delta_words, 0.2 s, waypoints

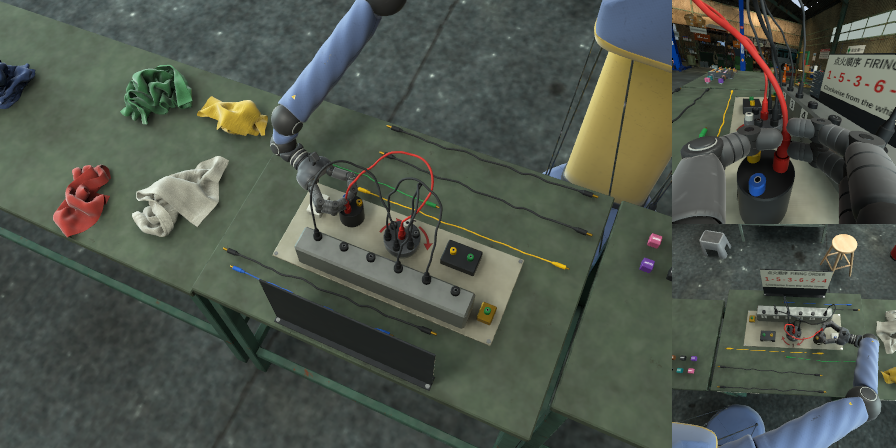R -121 1640 936, 69 14 -70, -70 -6 -71, 4, tips 0 -13 157, 15 12 159, -15 15 159. Base. Camera 2623, -8 88 47, 100 9 0

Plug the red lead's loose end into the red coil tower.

R right 1 down 16 away 1 tipaway 0 close 4t500516490i500487493m500485492 B500500500
